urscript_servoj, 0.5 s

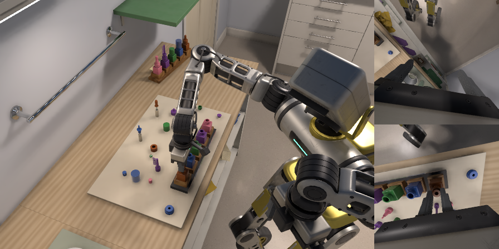R joints 106 55 -113 117 -86 77 -81, 391 -223 919, 0 0 -100, 63 77 0, 19. L joints -13 136 45 106 -40 97 -137, 329 234 1204, 0 0 -100, 0 100 0, 110. Torso joints 394. Base. Camera 640 445 1837, -26 -66 -70, -94 35 1
servoj([1.8466, 0.9534, -1.9736, 2.0346, -1.5071, 1.3478, -1.4129]) # right
rq_move(210) # right
servoj([-0.2202, 2.3745, 0.7817, 1.8485, -0.6922, 1.6877, -2.3902]) # left
rq_move(0) # left
set_torso([0.394])
set_base([0.000, 0.000, 0.0000])

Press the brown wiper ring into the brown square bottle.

servoj([1.8366, 0.9509, -1.9765, 2.0315, -1.5150, 1.3392, -1.4123]) # right
rq_move(176) # right
servoj([-0.2210, 2.3754, 0.7815, 1.8478, -0.6924, 1.6874, -2.3905]) # left
set_base([0.000, 0.000, 0.0004])
